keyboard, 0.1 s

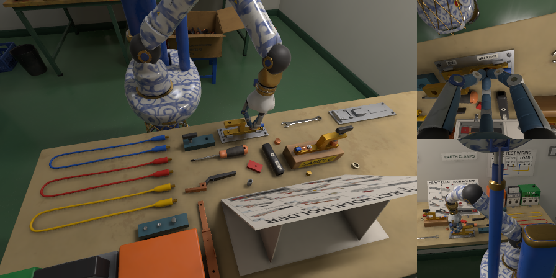R 167 536 500, -7 100 -1, 88 6 -47, 4, tips 0 -10 147, 9 5 147, -9 4 147. Base. Camera 583, 1 78 62, 100 -1 0

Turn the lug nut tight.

> f3 k1 e7 l1 x1
